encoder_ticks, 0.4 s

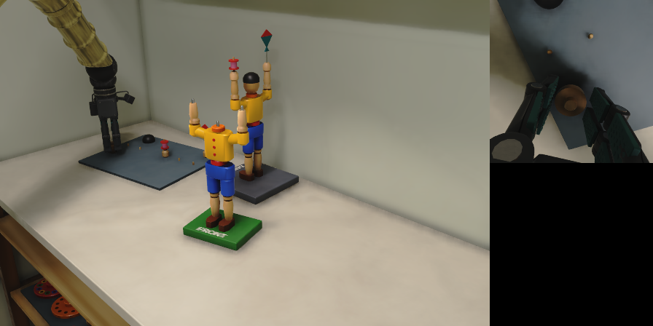R joints 120 -9 17 73 -15 -48 68, 875 30 42, -1 0 -100, -67 -75 1, 46. Torso joints 580. Base. Camera -172 -1106 598, 78 49 -39, 52 -85 -3
3408,1945,2246,2877,1881,1500,2824,46,580,0,0,2048

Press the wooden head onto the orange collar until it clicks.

3407,1944,2246,2876,1881,1500,2824,29,580,0,0,2048
